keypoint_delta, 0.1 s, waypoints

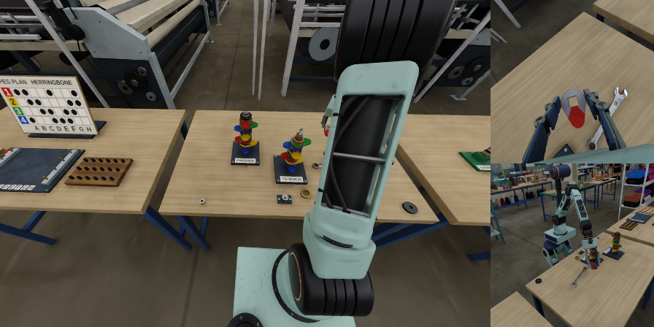R 397 487 606, 26 87 42, 85 0 -53, 55. Base. Camera 1487, 0 78 62, 100 0 0

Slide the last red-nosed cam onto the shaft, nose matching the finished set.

R438434440468501492475502529 B500500500
